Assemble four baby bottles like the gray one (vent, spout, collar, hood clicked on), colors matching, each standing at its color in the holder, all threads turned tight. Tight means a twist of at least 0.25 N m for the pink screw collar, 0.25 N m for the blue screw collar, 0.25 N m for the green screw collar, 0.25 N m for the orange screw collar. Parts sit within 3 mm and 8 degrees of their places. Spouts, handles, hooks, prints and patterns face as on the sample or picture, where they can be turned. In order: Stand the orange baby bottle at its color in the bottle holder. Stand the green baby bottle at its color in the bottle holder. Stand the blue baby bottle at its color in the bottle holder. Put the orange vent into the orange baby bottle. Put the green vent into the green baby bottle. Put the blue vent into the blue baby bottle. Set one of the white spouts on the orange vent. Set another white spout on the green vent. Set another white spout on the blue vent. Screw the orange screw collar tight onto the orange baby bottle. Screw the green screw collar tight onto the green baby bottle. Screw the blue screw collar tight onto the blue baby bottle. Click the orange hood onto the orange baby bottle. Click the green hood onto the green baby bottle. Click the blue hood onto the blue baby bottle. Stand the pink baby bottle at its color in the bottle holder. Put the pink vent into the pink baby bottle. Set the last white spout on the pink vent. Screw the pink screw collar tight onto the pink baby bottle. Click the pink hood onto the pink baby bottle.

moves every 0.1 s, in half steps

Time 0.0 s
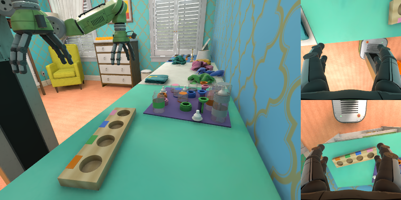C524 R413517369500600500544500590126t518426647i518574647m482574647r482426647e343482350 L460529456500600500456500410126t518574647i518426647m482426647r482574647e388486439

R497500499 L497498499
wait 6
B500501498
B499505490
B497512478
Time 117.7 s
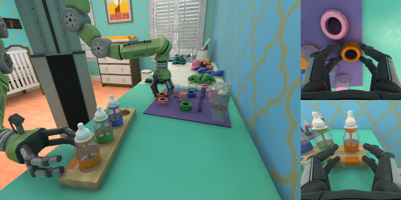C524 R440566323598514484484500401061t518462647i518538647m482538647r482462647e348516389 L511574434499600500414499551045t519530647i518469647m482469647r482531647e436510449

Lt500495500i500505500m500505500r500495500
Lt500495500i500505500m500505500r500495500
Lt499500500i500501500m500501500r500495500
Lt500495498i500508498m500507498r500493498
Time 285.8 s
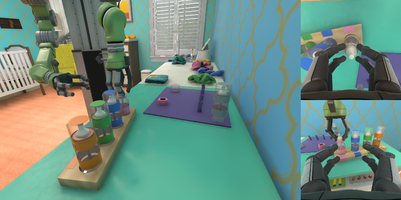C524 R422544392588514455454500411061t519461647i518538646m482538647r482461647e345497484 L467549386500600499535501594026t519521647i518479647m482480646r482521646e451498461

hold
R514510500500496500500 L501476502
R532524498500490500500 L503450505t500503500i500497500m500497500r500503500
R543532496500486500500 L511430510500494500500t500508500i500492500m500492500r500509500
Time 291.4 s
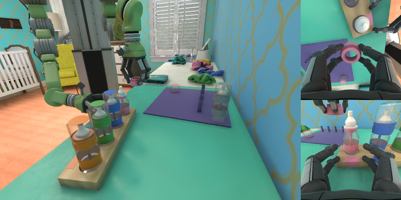C524 R451566389598514485484500401061t519461647i518538646m482538647r482461647e362508451 L480540396500600500413500549034t519525646i518475646m482474646r482526646e453492468

R499498503 L441454464498464501500e494488473
L444470465500466500500e493488474
L449486469500468500500e493492474
L460496476500474500500e494498480
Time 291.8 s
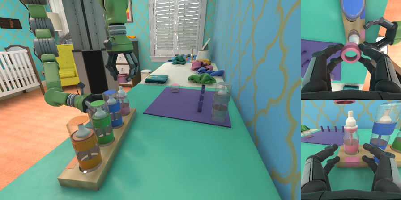C524 R451566389598514485484500401061t519461647i518538646m482538647r482461647e362508451 L470535389501600500405501530034t519525646i518475646m482474646r482526646e451489462

L471500485498482501500e496502486
L484500494e497502492
Le500500496
hold
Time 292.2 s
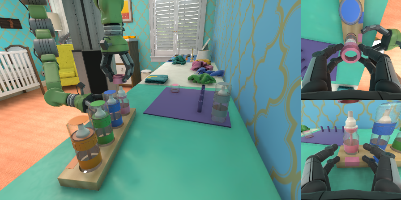C524 R451566389598514485484500401061t519461647i518538646m482538647r482461647e362508451 L466535387500600500402500522034t519525646i518475646m482474646r482526646e451490461

hold
L499498503500500500500
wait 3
R506498501 L497506499502500499500
R512498500 L497512499
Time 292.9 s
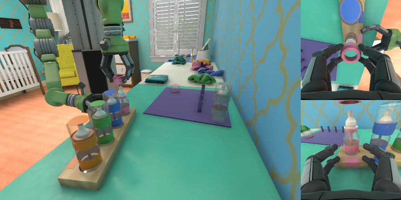C524 R452566389598514485484500401061t519461647i518538646m482538647r482461647e362508451 L466536387500600500402500522034t519525646i518475646m482474646r482526646e451490461

R518498498 L498520501494500502500
R522498498 L499526506486500504500
R523498499498500501500 L500532512482500505500
R523498499e512502492 L501536513477500505500e497520525
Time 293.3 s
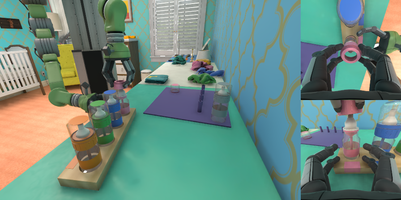C524 R456566388598514485484500401061t519461647i518538646m482538647r482461647e365507449 L466541387498600493402500522034t519525646i518475646m482474646r482526646e450495466

R522498498 L500534512479500504500
R524498496 L501526509482500502500
R522498498 L498518504489500502500
R519500497 L498516501496500500500
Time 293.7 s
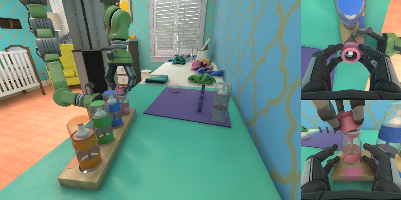C524 R461566388598514485484500401061t519461647i518538646m482538647r482461647e368508447 L466547388496598481402500522034t519525646i518475646m482474646r482526646e449498473

R517500496 L499512498
R513498499 L497506495
L497502495
L497502495502500499500
